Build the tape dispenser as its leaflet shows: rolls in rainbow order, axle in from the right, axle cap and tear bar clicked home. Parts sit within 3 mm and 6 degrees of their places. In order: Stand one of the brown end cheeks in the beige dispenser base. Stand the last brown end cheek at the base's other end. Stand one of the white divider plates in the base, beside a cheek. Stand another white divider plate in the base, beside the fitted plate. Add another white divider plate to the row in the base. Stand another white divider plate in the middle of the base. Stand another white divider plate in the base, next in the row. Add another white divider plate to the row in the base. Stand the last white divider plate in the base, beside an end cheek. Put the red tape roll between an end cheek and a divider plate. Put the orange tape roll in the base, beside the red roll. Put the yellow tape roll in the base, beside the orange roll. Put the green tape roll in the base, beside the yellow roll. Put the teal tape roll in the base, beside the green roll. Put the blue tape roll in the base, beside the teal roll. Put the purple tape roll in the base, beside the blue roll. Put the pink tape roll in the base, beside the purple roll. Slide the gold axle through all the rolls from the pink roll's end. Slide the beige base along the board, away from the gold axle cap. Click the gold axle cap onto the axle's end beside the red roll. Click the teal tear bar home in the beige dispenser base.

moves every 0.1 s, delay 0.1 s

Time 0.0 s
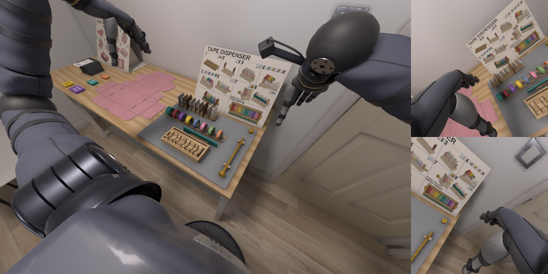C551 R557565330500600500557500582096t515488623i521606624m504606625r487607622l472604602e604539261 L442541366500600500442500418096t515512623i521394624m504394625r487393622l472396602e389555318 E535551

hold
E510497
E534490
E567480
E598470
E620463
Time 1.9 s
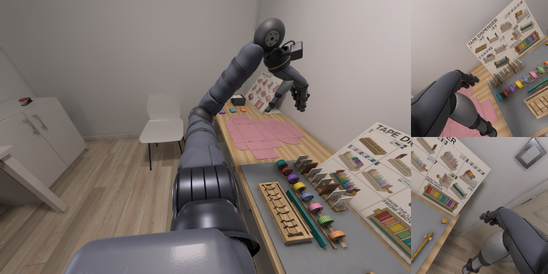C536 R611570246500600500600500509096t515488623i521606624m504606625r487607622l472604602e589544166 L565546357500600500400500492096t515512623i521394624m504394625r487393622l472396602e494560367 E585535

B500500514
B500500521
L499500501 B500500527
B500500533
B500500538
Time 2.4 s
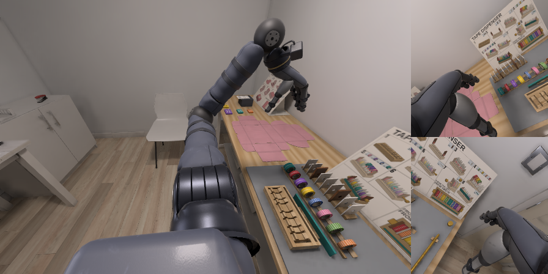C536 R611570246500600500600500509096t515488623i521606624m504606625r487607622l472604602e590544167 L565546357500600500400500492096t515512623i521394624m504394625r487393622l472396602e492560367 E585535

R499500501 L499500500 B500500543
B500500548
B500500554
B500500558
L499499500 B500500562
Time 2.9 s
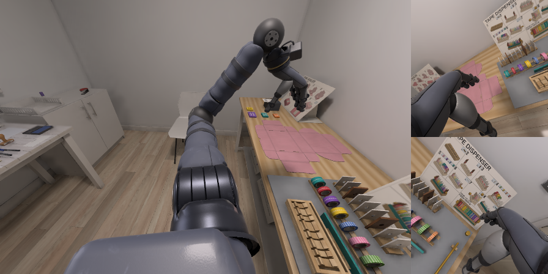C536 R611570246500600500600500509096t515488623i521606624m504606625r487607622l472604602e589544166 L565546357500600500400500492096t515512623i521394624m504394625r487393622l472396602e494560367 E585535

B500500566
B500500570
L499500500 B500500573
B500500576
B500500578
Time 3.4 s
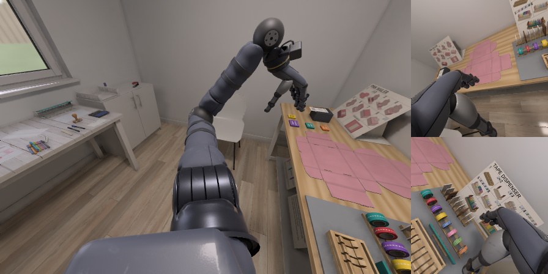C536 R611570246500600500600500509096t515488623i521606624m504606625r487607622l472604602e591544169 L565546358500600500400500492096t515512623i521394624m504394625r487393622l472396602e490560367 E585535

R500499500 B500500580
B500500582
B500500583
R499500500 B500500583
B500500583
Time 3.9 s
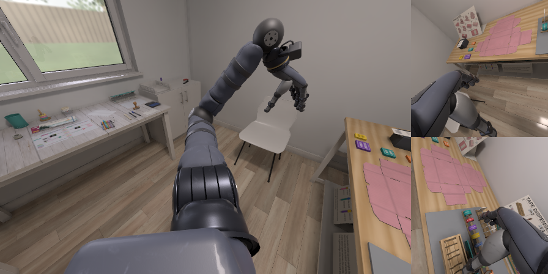C536 R611570246500600500600500509096t515488623i521606624m504606625r487607622l472604602e591544169 L565546357500600500400500492096t515512623i521394624m504394625r487393622l472396602e489560367 E585535

B500500583
B500500582
B500500580
B500500578
B500500576
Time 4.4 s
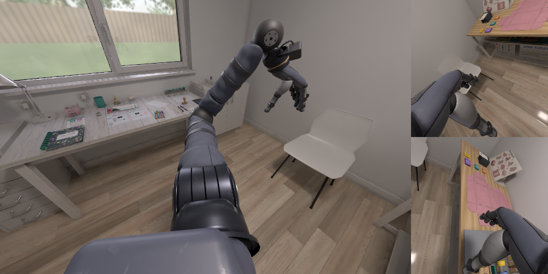C536 R611570246500600500600500509096t515488623i521606624m504606625r487607622l472604602e591544169 L565546357500600500400500492096t515512623i521394624m504394625r487393622l472396602e490560367 E585535

B500500574
B500500570
B500500566
B500500562
B500500558
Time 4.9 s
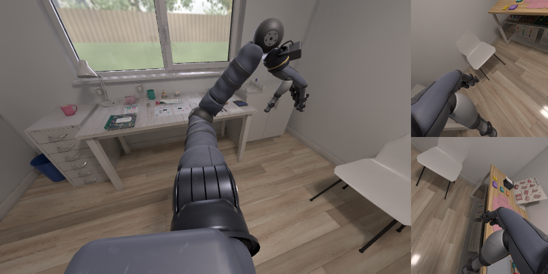C536 R611570246500600500600500509096t515488623i521606624m504606625r487607622l472604602e589544166 L565546357500600500400500492096t515512623i521394624m504394625r487393622l472396602e494560367 E585535

B500500554
R500500499 B500500549
B500500543
L501500499 B500500538
B500500532
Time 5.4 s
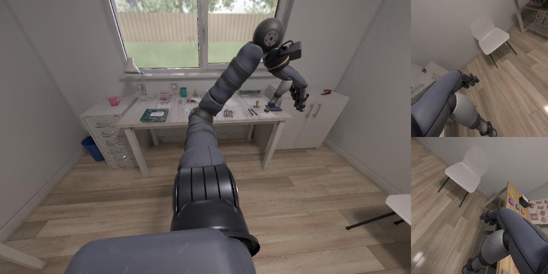C536 R611570246500600500600500509096t515488623i521606624m504606625r487607622l472604602e589544166 L565546357500600500400500492096t515512623i521394624m504394625r487393622l472396602e494560367 E585535

B500500526
R500500499 B500500520
L501499499 B500500514
R500500498 B500500508
B501500503
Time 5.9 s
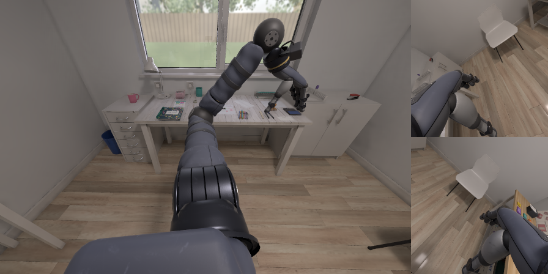C536 R611570246500600500600500509096t515488623i521606624m504606625r487607622l472604602e589544166 L565546357500600500400500492096t515512623i521394624m504394625r487393622l472396602e494560367 E585535

B505500500
R501500500 B513500499
B521500499
B527500500
B534500500
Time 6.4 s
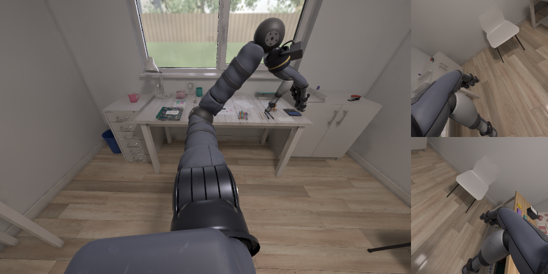C536 R611570246500600500600500509096t515488623i521606624m504606625r487607622l472604602e591544166 L565546357500600500400500492096t515512623i521394624m504394625r487393622l472396602e496560367 E585535

B541500500
B547500500
B552500500
B556500499
B560500499
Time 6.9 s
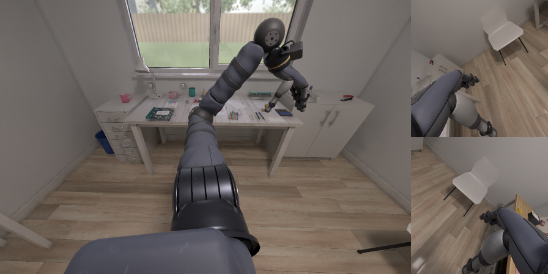C536 R611570246500600500600500509096t515488623i521606624m504606625r487607622l472604602e592544166 L565546357500600500400500492096t515512623i521394624m504394625r487393622l472396602e498560368 E585535

B564500500
B567500500
B569500500
B570500500
B570500500
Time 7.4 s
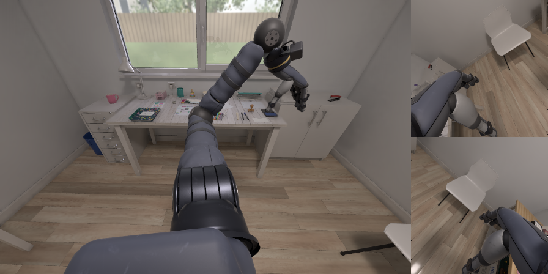C536 R611570246500600500600500509096t515488623i521606624m504606625r487607622l472604602e593544166 L565546357500600500400500492096t515512623i521394624m504394625r487393622l472396602e498560368 E585535

B569500500
B568500500
B566500500
B563500500
B560500499
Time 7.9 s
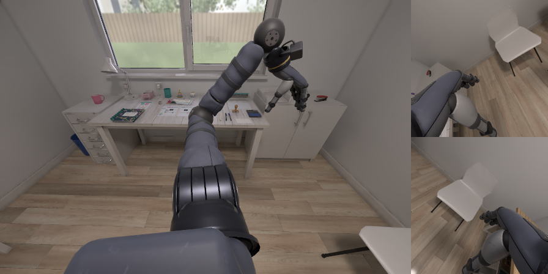C536 R611570246500600500600500509096t515488623i521606624m504606625r487607622l472604602e592544166 L565546357500600500400500492096t515512623i521394624m504394625r487393622l472396602e497560368 E585535

B555500499
B550500500
B544500500
B538500500
B532500500
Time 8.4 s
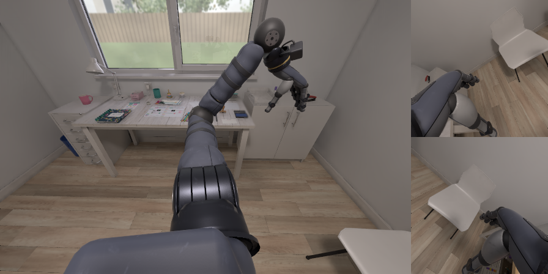C536 R611570246500600500600500509096t515488623i521606624m504606625r487607622l472604602e590544166 L565546357500600500400500492096t515512623i521394624m504394625r487393622l472396602e495560367 E585535

B525500500
B518500500
B510500500
hold
B500500496
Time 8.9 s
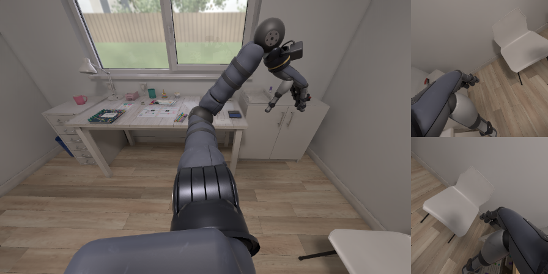C536 R611570246500600500600500509096t515488623i521606624m504606625r487607622l472604602e588544166 L565546357500600500400500492096t515512623i521394624m504394625r487393622l472396602e493560367 E585535

B500500489
B500500482
B500500475
L501500498 B500500469
B500500463
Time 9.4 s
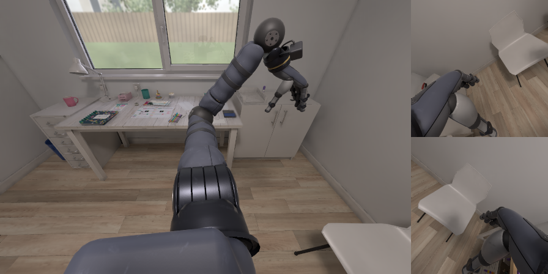C536 R611570246500600500600500509096t515488623i521606624m504606625r487607622l472604602e588544164 L565546357500600500400500492096t515512623i521394624m504394625r487393622l472396602e496560367 E585535

R499499498 L500499499 B500500457
R500500498 L501500500 B500500452
B500500447
L501500499 B500500442
B500500437
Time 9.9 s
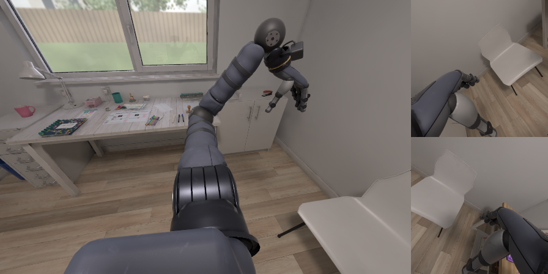C536 R611570246500600500600500509096t515488623i521606624m504606625r487607622l472604602e587544163 L566546357500600500400500492096t515512623i521394624m504394625r487393622l472396602e497560367 E585535

B500500432
B500500429
B500500426
R500500499 B500500423
B500500421
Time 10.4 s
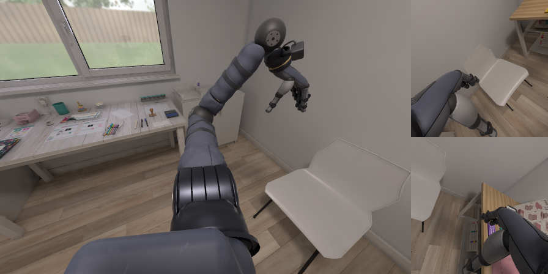C536 R611570246500600500600500509096t515488623i521606624m504606625r487607622l472604602e587544162 L566546357500600500400500492096t515512623i521394624m504394625r487393622l472396602e498560367 E585535

B500500420
B500500418
B500500417
B500500417
B500500418
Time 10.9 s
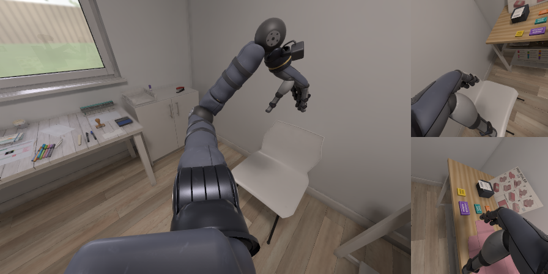C536 R611570245500600500600500509096t515488623i521606624m504606625r487607622l472604602e587544162 L566546357500600500400500492096t515512623i521394624m504394625r487393622l472396602e498560367 E585535

B500500419
B500500420
B500500422
B500500425
B500500428
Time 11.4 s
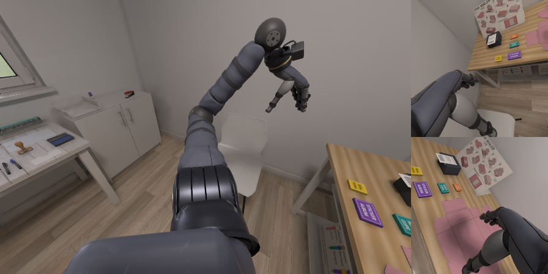C536 R611570245500600500600500509096t515488623i521606624m504606625r487607622l472604602e587544162 L566546357500600500400500492096t515512623i521394624m504394625r487393622l472396602e498560367 E585535

B500500432
B500500436
B500500441
B500500445
B500500451
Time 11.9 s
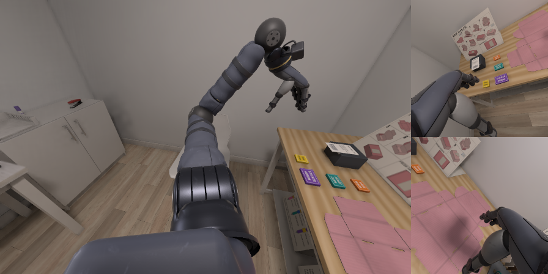C536 R611570245500600500600500509096t515488623i521606624m504606625r487607622l472604602e587544163 L566546357500600500400500492096t515512623i521394624m504394625r487393622l472396602e497560367 E585535

L499500500 B500500456
R499499501 B500500462
B500500468
B500500475
L499500501 B500500481
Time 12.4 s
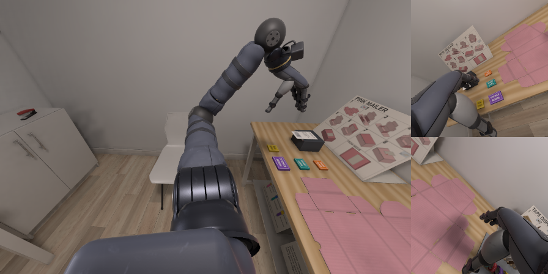C536 R611570246500600500600500509096t515488623i521606624m504606625r487607622l472604602e589544165 L566546357500600500400500492096t515512623i521394624m504394625r487393622l472396602e494560367 E585535

R500500501 B500500487
hold
L499499500
hold
hold
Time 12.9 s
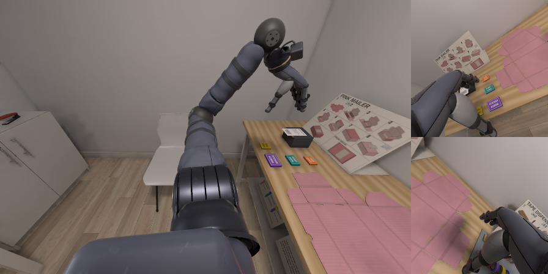C536 R611570246500600500600500509096t515488623i521606624m504606625r487607622l472604602e589544165 L565546357500600500400500492096t515512623i521394624m504394625r487393622l472396602e494560367 E585535

L500500500
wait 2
E497501
E485502
E464504
E437507
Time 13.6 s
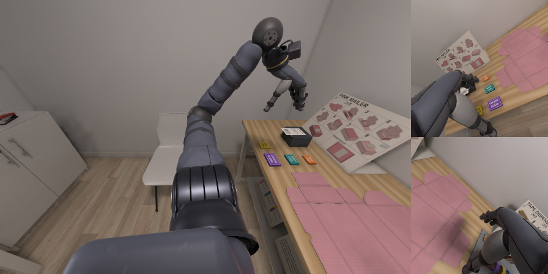C536 R610570250500600500599500512096t515488623i521606624m504606625r487607622l472604602e591544169 L561546360500600500401500488096t515512623i521394624m504394625r487393622l472396602e489560367 E583536

E410510
E386513
E365515
E348517
E337518
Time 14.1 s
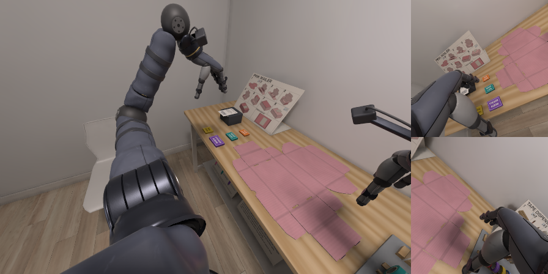C539 R581569308500600500577500564096t515488623i521606624m504606625r487607622l472604602e608542229 L480544374500600500423500437096t515512623i521394624m504394625r487393622l472396602e416559341 E550539

E331518
E332518
E338518
E349517
E366515
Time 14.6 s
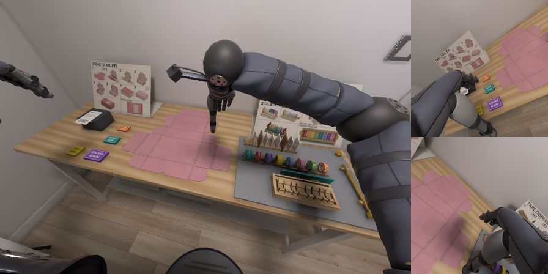C545 R486566344500600500497500600096t515488623i521606624m504606625r487607622l472604602e565540318 L372542304500600500503500400096t515512623i521394624m504394625r487393622l472396602e359557234 E498545

E388513
E413510
E441506
hold
hold
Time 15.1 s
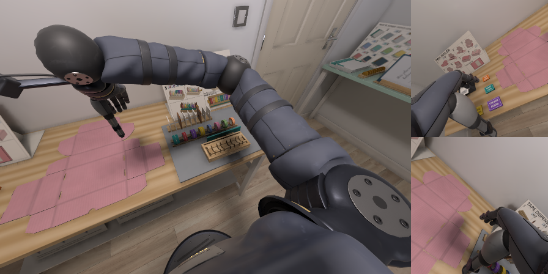C549 R430565323500600500446500584096t515488623i521606624m504606625r487607622l472604602e511539341 L352541231500600500554500416096t515512623i521394624m504394625r487393622l472396602e376555164 E467549

hold
hold
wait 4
Ri501500500r500495501
Rm501500500r500472499l501485506
Ri502500500m502500500r501440477l505454502
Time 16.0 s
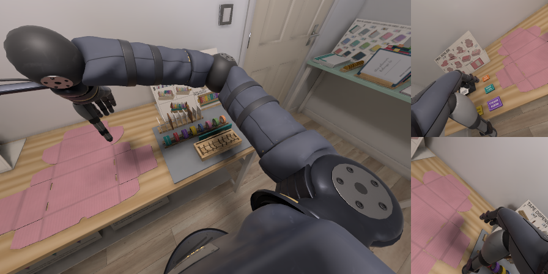C549 R427565322500600500444500583096t515488623i522605624m504606625r487603622l472604602e508539341 L352541227500600500556500417096t515512623i521394624m504394625r487393622l472396602e378555160 E466549

Rr502442452l507437477
Rr505467448l506453454
Rr503492468l504482458
Rr500499492
Rr500500498l501500496
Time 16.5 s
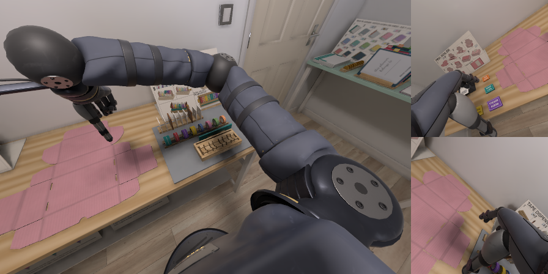C549 R427565322500600500444500583096t515488623i523606624m506606625r490540569l478538567e508539341 L352541227500600500556500417096t515512623i521394624m504394625r487393622l472396602e378555160 E466549

Rr499501498l501500497
R500501499499500500500
R500503497497500500500l500500499
R501505494494499501500l500501500e502502501
R501506491492499501500e504502502
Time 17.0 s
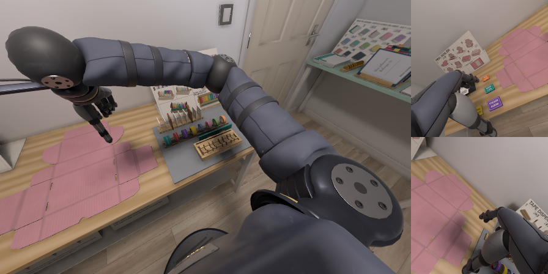C549 R427566320500600497444503583096t515488623i523606624m506606625r490541566l479538560e508540341 L352541227500600500556500417096t515512623i521394624m504394625r487393622l472396602e378555160 E466549

R501507489489500501500e504502502
R501509485486500501500e505505503
R502510482483500501500e507508504
R503509479481500501500e508507504
R504507476478500501500e508509504
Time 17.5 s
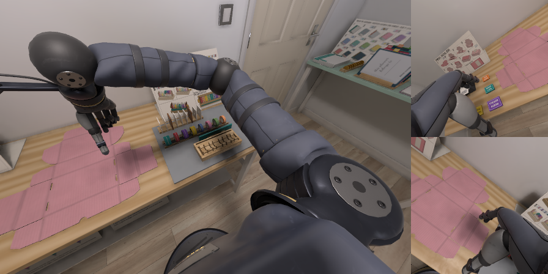C549 R428571310497595467443525578096t515488623i523606624m506606625r490541566l479540560e512543343 L352541227500600500556500417096t515512623i521394624m504394625r487393622l472396602e378555160 E466549

R505504473475501501500e508511504
R505502471473503500500e509510504
R506497470471504500500e513510505
R506492469468505499500e514511505
R506486470465507498500e512514505
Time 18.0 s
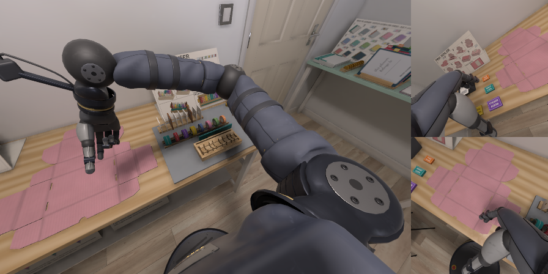C549 R431569291494565424447562557096t515488623i523606624m506606625r490541566l479540560e518548346 L352541227500600500556500417096t515512623i521394624m504394625r487393622l472396602e378555160 E466549

R506479473463508497500e515514505
R506474477461510495500e516514504
R505468482459511493500e518516504
R504463488458511492500e517515503
R502460498457512490500e519516503
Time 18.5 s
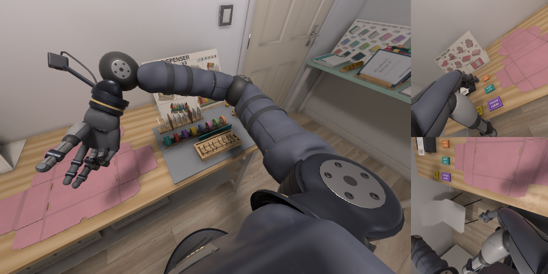C549 R433552279478497402462592506096t515488623i523606624m506606625r490541566l479540560e526557348 L352542227500600500556500417096t515512623i521394624m504394625r487393622l472396602e378556160 E466549

R500458508455513488500e519515502
R498458517454513486500e521514502
R496460527453513485500e521514501
R495464538453513484500e521514500
R494471547453513483500e521514499
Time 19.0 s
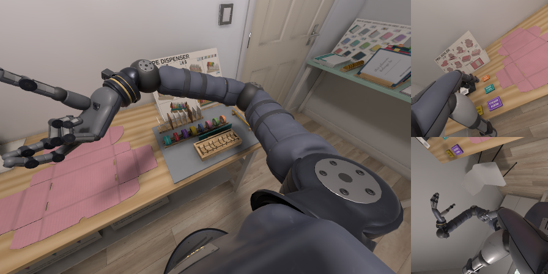C549 R430529289450439438477578442096t515488623i523606624m506606625r490541566l479540560e534562348 L352541227500600500556500417096t515512623i521394624m504394625r487393622l472396602e378555160 E466549

R494479554453513482500e523511499
R496486560453513482500e523510498
R498495563454513481500e523511497
R501505564454513481500e524508497
R504514563455512482500e525505497
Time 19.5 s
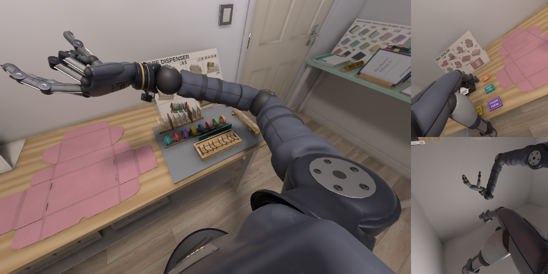C549 R427521328419445521472505404096t515488623i523606624m506606625r490541566l479540560e550567347 L352541227500600500556500417096t515512623i521394624m504394625r487393622l472396602e378555160 E466549

R508523558457512481500
R512529552459511481500
R516533545460510482500
R520536537462510482500e523500494
R523539529464509482500e524502493
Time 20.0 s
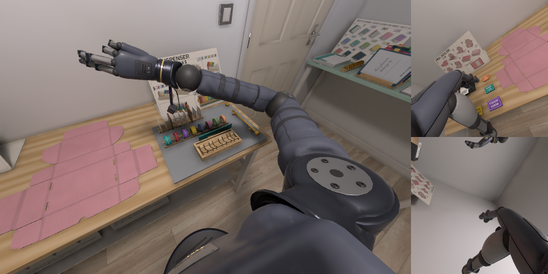C549 R435541357419510558445451432096t515488623i523606624m506606625r490541566l479540560e563568345 L352541227500600500556500417096t515512623i521394624m504394625r487393622l472396602e378555160 E466549

R525539521466507483500e523501493
R526537514468506484500e522499493
R527533508470506485500e521498493
R528530503472505486500e520496493
R528527499474504487500e518497493
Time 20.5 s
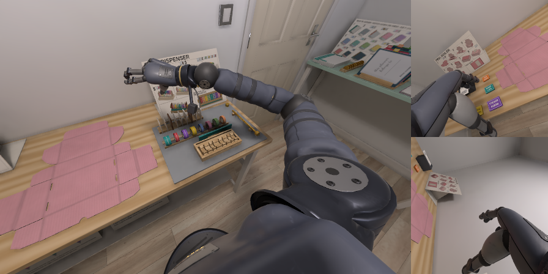C549 R448561363435560546425441470096t515488623i523606624m506606625r490541566l479540560e573568341 L352541227500600500556500417096t515512623i521394624m504394625r487393622l472396602e378555160 E466549

R526522497477503488500e514497494
R524519494480503489500
R522516493482502491500
R520512492484501492500
R518509492486501493500
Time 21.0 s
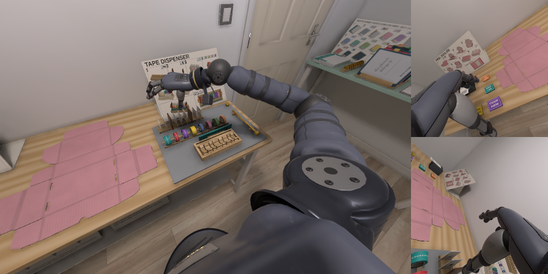C549 R464574359453587516412452498096t515488623i523606624m506606625r490541566l479540560e583565337 L352541227500600500556500417096t515512623i521394624m504394625r487393622l472396602e378555160 E466549

R515506493489501494500
R511505494492500496500
R507503495494500497500
R505502497496500498500
R502501499498500499500
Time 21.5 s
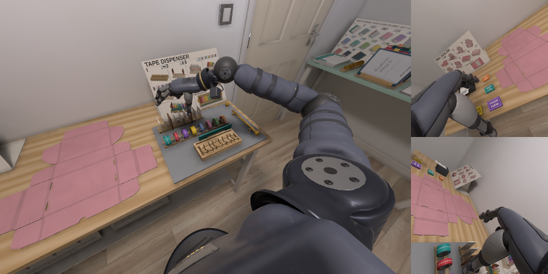C549 R470577355459591503409459506096t515488623i523606624m506606625r490541566l479540560e586563335 L352541227500600500556500417096t515512623i521394624m504394625r487393622l472396602e378555160 E466549

hold
hold
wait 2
L499501502
L497504504501499500500
L496507506
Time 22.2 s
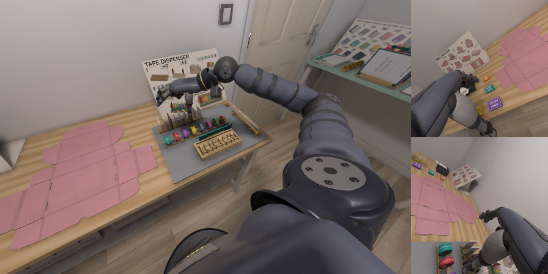C549 R470577355459591503409459506096t515488623i523606624m506606625r490541566l479540560e586563335 L352541228500600500556500417096t515512623i521394624m504394625r487393622l472396602e378556160 E466549

L495509509501498500500
L493511512501498501500e498507504
L492513515502498501500
L492515518502498501500
L492519520502498501500e498509505
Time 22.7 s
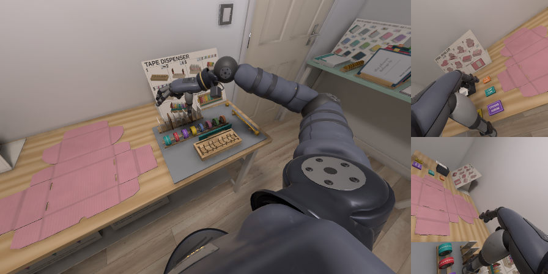C549 R470577355459591503409459506096t515488623i523606624m506606625r490541566l479540560e586563335 L348548235499600503559503419096t515512623i521394624m504394625r487393622l472396602e378558161 E466549

L492520522503498501500e497514508
Re499503500 L493521526503499502500e497512508
L494524529503499502500e497512509
L497525531504500503500e497512510
L499525533504501503500e497513510
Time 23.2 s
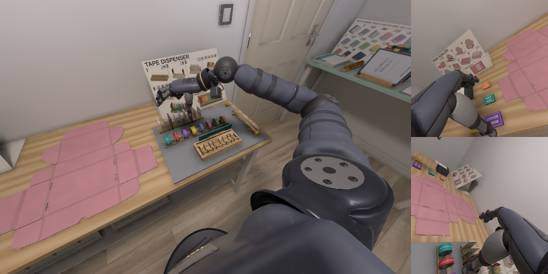C549 R470577355459591502409459506096t515488623i523606624m506606625r490541566l479540560e586564335 L344560249496600507561508421096t515512623i521394624m504394625r487393622l472396602e376564166 E466549

L502525536504503503500e496513513
L506525539505504504500e496513515
L509525544507504505500e497514513
L513522550510506505500e496513517
L519519554512508505500e496514519
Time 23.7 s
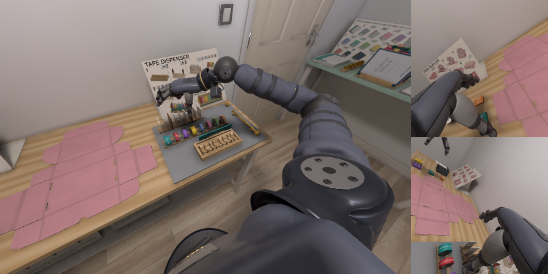C549 R470577355459591503409459506096t515488623i523606624m506606625r490541566l479540560e586564335 L347574271490598517555520419096t515512623i521394624m504394625r487393622l472396602e374571174 E466549

L526517554513509505500e497515520
L533514554514511505500e497512520
L540511552514513504500e497510522
L547509548513515504500e497508522
L552507543513516504500e497505521
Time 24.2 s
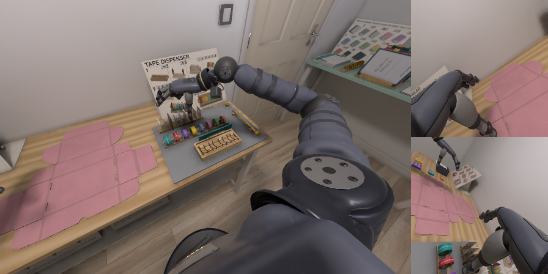C549 R470577355459591503409459506096t515488623i523606624m506606625r490541566l479540560e586564335 L365582302489590542534544417096t515512623i521394624m504394625r487393622l472396602e372577187 E466549

L556506538512517503500e497504521
L559505532511518502500e498504522
L559504525510518502500e498502520
L558504519509518501500e498500518
L556504514508517500500e498500516
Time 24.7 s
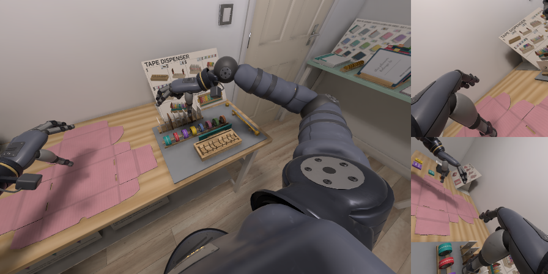C549 R470577355459591503409459506096t515488623i523606624m506606625r490541566l479540560e586564335 L397585320501579561504561421096t515512623i521394624m504394625r487393622l472396602e370578198 E466549

L552504509507516500500e499499516
L547504504506515501500e499499514
L541504501505514500500e499498512
L535504499503512500500e499498510
L528503498502509500500e500498509
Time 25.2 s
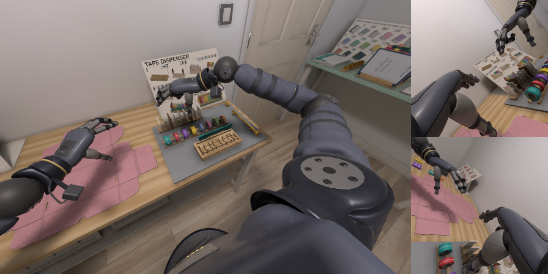C549 R470577355459591503409459506096t515488623i523606624m506606625r490541566l479540560e585564335 L424587324519572567482570431096t515512623i521394624m504394625r487393622l472396602e370578206 E466549

L521502497502507500500e500498506
L515502497501505500500e500498505
L508501499501503500500
hold
hold
